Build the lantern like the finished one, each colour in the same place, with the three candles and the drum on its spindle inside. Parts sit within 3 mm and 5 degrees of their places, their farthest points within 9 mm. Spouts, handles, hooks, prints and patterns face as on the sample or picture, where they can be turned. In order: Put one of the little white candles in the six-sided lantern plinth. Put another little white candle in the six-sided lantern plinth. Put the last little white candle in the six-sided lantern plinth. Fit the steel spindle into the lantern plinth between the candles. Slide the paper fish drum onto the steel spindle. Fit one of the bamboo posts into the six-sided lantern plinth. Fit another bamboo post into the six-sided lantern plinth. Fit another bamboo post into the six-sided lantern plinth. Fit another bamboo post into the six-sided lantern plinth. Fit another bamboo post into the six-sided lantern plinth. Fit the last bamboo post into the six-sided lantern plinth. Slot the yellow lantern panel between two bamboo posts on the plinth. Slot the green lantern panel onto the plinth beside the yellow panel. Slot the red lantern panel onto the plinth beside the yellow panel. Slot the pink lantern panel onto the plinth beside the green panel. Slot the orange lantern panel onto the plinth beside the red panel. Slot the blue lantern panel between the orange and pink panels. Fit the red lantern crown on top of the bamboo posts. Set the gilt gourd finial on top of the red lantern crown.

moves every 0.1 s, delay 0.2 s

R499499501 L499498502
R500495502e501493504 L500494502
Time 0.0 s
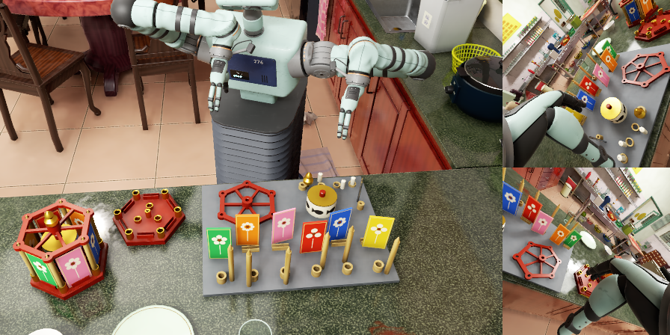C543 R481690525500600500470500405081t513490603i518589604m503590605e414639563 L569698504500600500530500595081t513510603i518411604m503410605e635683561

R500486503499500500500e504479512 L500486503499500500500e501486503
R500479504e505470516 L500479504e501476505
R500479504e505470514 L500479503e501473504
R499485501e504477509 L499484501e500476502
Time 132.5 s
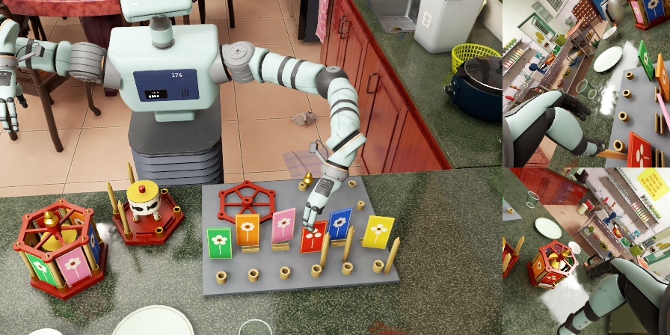C543 R359669476500600500508500400081t513490603i518589604m503590605e308656545 L547710424499600500553500585044t513489605i518432606m503432606e558672515

hold
hold
hold
hold
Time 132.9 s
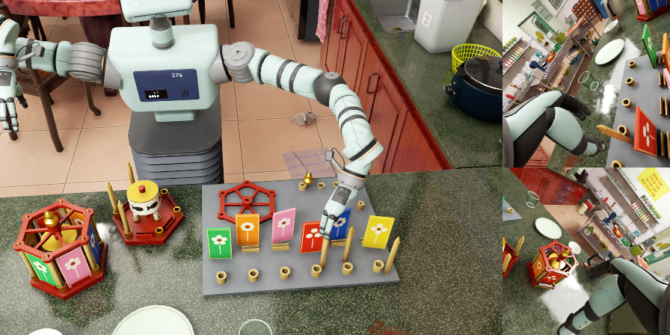C543 R359669476500600500508500400081t513490603i518589604m503590605e308656545 L550712423500600500553500585044t513489605i518432606m503432606e558674514

hold
hold
L498498501
hold
hold
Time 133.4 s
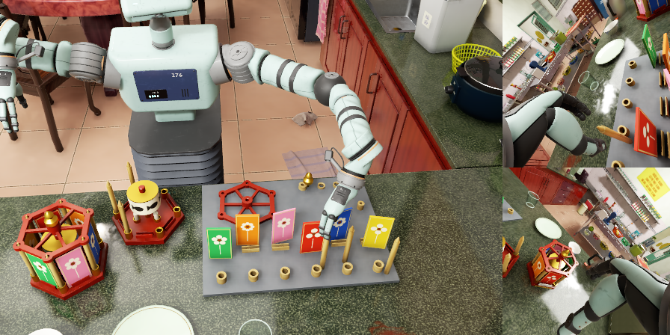C543 R359669476500600500508500400081t513490603i518589604m503590605e308656545 L550712423500600500553500585044t513489605i518432606m503432606e558674514

hold
L500510502t500495500i500505500m500506500
L500521501500501500500
L500522501t500495500i500506500m500506500
L500518501t500495500i500506500m500505500
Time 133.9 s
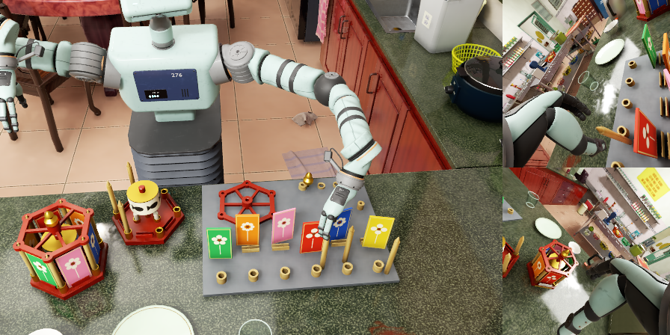C543 R359669476500600500508500400081t513490603i518589604m503590605e308656545 L550717423500600500554500584038t513486605i518436606m503436606e558676514

L499510501t500496500
Lt500498499i500503499m500502499
Lt500494499i500505499m500503499
L500498502t500498500i500500499m500501500
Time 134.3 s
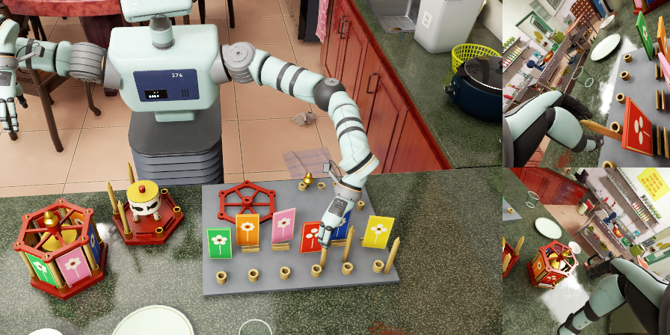C543 R359669476500600500508500400081t513490603i518589604m503590605e308656545 L550722423500600500554500584029t513482605i518441606m503441606e558679514

Lt500495500i500503500m500503500
Lt500495500i501506498m500506498
Lt500492499
Lt501492499i501506499m500506498
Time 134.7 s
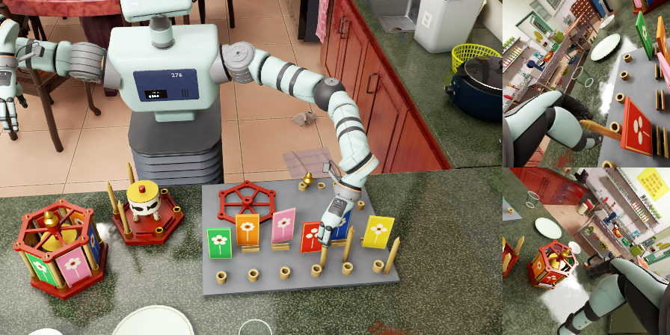C543 R359669476500600500508500400081t513490603i518589604m503590605e308656545 L550722423500600500554500584019t513477604i518445605m503444605e558679514

Lt501492499i500506498m500506498
Lt501492499i499506498m500505498
Lt501491497m500505497
Lt500490497m500505497
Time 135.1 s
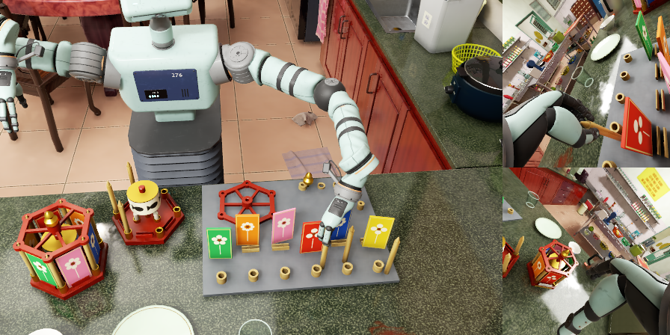C543 R359669476500600500508500400081t513490603i518589604m503590605e308656545 L550722423500600500554500584008t513471604i519451603m503451603e558679514

Lt500490497
hold
hold
L500487501i500505498
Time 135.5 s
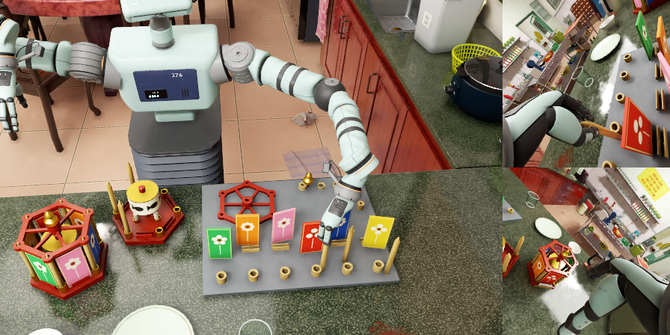C543 R359669476500600500508500400081t513490603i518589604m503590605e308656545 L550722423500600500554500584006t514470604i518451603m503452602e558679514

L499473501e497487496
L498460502e497481497
L497451504e497479498
L492448506500501500500e496479497
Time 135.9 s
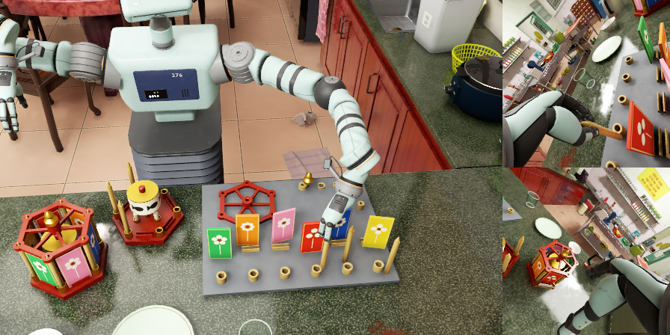C543 R359669476500600500508500400081t513490603i518589604m503590605e308656545 L549712423500600500554500584006t514470604i519451603m503452602e558673514

L487447507500503500500e494479497
L480451512500504500500e497480502
L473457517500505500500
L465467520501508500500
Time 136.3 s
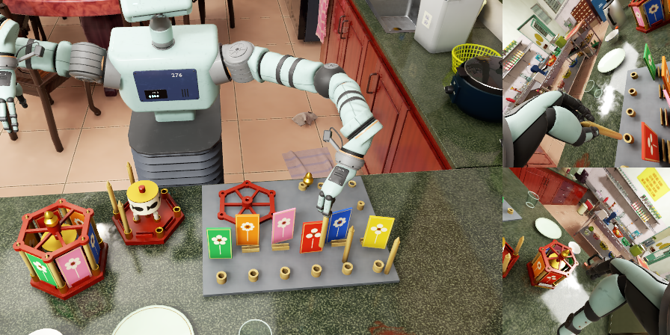C543 R359669476500600500508500400081t513490603i518589604m503590605e308656545 L545692426500600500556500583006t514470604i519451603m503452602e557663515

L459475523501510500500
L455486526501510500500
L453495527501511500500
L453503527501512501500
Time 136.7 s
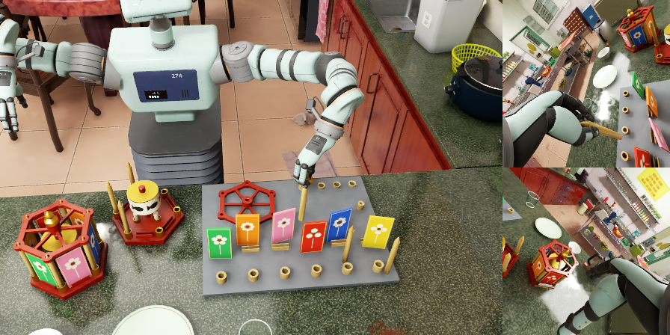C543 R359669476500600500508500400081t513490603i518589604m503590605e308657545 L529679435501600500566499575006t514470604i519451603m503452602e558659519

L453508527501513501500
L454512526501513500500
L454515526501513500500e498501496
L454516526501513501500
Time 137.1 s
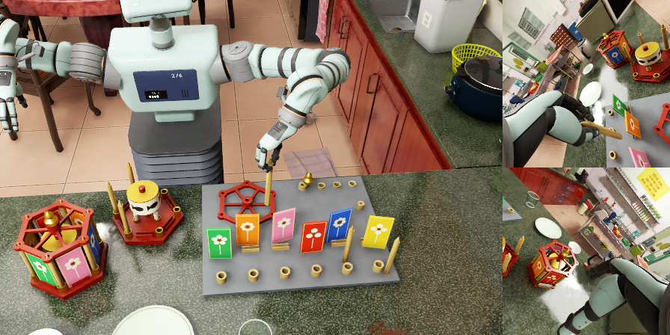C543 R359669476500600500508500400081t513490603i518589604m503590605e308657545 L509681447502600501578498562006t514470604i519451603m503452602e559659521

L454516526501513501500
L455516526501513500500
L455516526501513500500
L455517526501513500500
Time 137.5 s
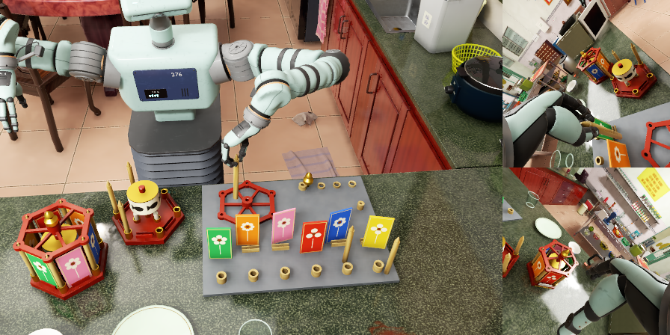C543 R359669476500600500508500400081t513490603i518589604m503590605e308656545 L489689458503600501589497546006t514470604i519451603m503452602e557660517

L455516526501513500500
L455516526501512501500
L455516526501511501500
L456516526501511500500
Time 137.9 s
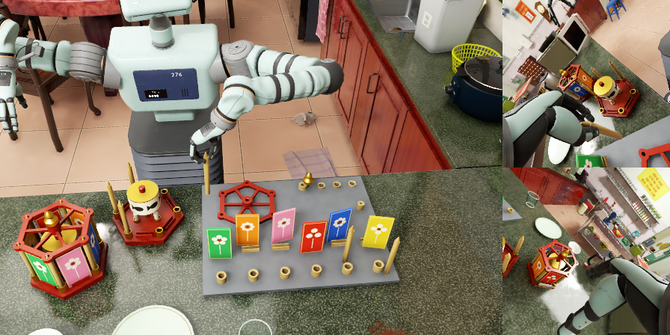C543 R359669476500600500508500400081t513490603i518589604m503590605e308656545 L466698471505600501597495525006t514470604i519451603m503452602e551664508

L457517525500510500500
L458517524500509500500
L461517523501508500500
L471516518500506501500
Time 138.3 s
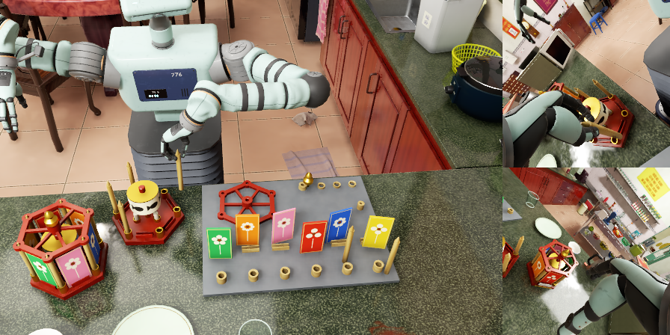C543 R359669476500600500507500400081t513490603i518589604m503590605e308656545 L447706481506600502599494510006t514470604i519451603m503452602e538667497

L483514512500504501500e486507491
L493507506
hold
hold
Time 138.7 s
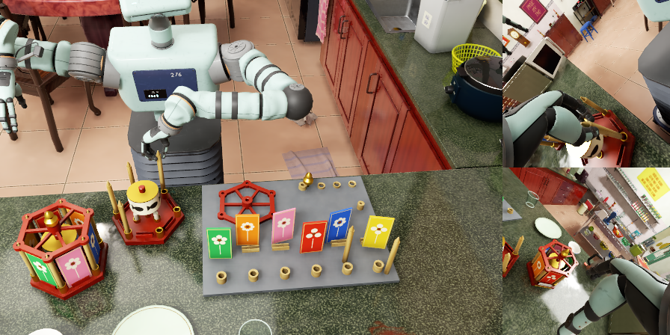C543 R359669476500600500508500400081t513490603i518589604m503590605e308656545 L438712487506600502600494504006t514470604i519451603m503452602e531669492

hold
hold
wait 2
L502499501
hold
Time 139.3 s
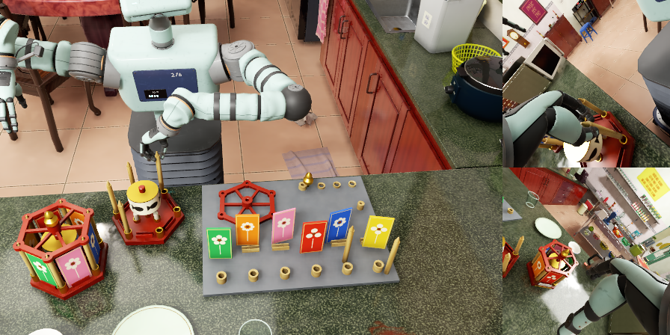C543 R359669476500600500508500400081t513490603i518589604m503590605e308656545 L438712487505600502600494504006t514470604i519451603m503452602e531669492

hold
hold
L501502501500500498500
L501505502499500497500
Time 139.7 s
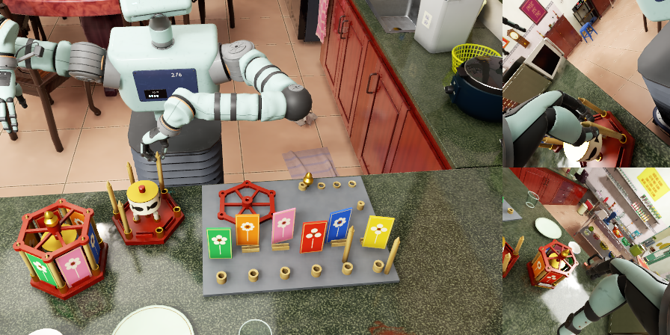C543 R359669476500600500508500400081t513490603i518589604m503590605e308656545 L438712487505600502600495504006t514470604i519451603m503452602e531670492

L501503502
L501500501
L501500501500500500500
L501501501
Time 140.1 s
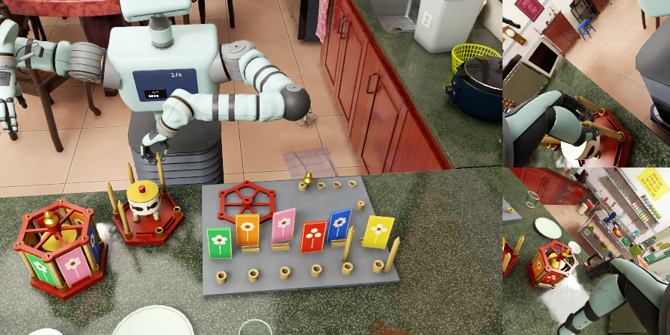C543 R359669476500600500508500400081t513490603i518589604m503590605e308656545 L438714487508600501600492504006t514470604i519451603m503452602e530669492

L500502501
L500502501
hold
hold
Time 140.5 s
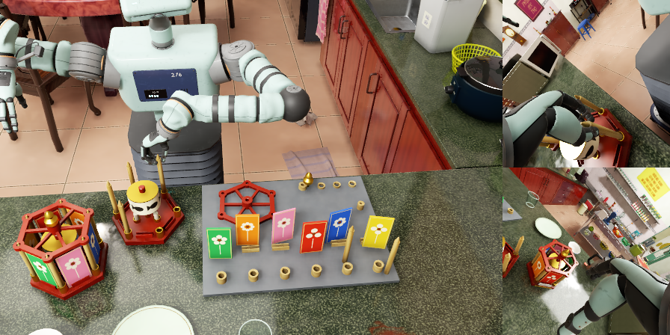C543 R359669476500600500508500400081t513490603i518589604m503590605e308656545 L438715487508600501600492504006t514470604i519451603m503452602e530670492

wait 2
Lt500495499i500502499m500502499
Lt500499500i500501500m500501500
Lt500501500i500499500m500499500
Lt500502500i500498500m500498500
Lt500502500i500498500m500497500
Lt500503499i500497500m500497500
Lt500511500i500489502m500490502
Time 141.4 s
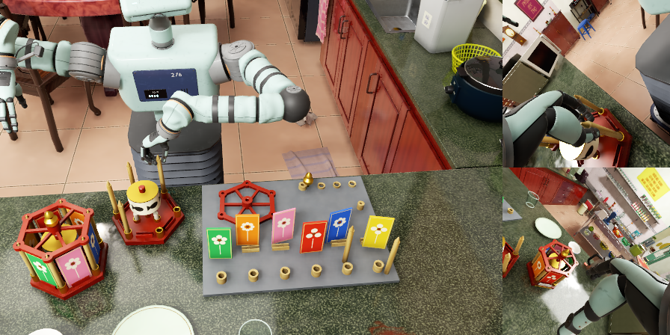C543 R359669476500600500508500400081t513490603i518589604m503590605e308656545 L438715487508600501600492504010t513472604i519449603m503450602e530670492

Lt500516500i500483502m500484503
Li499486502
Lt499508500i499493500
Li499499500m501497501
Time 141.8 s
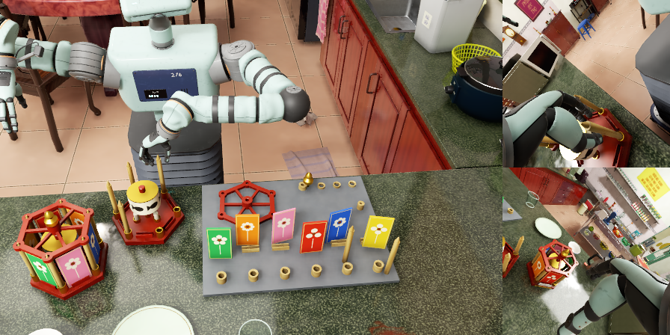C543 R359669476500600500508500400081t513490603i518589604m503590605e308656545 L438715487508600501600492504038t513486604i519434605m503436604e530670492

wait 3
Li500499500
hold
L501494501
L501486501
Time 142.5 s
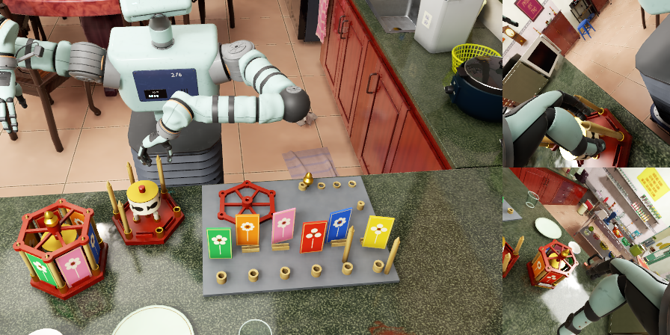C543 R359669476500600500508500400081t513490603i518589604m503590605e308656545 L438715487508600501600492504044t513489604i518433605m504433605e530670492

L501477501
L501469502
L504469501500500501500
L509475500500500503500
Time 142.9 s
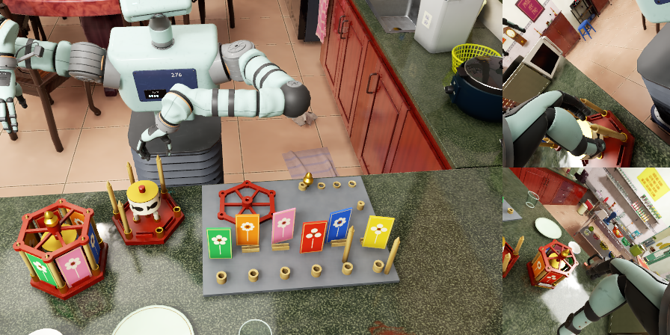C543 R359669476500600500508500400081t513490603i518589604m503590605e308656545 L438704487508600501600492504044t513489604i518432605m504433605e530664492

L513487499500500504500
L516501499499500504500
L515511499499500503500
L509515500500500503500
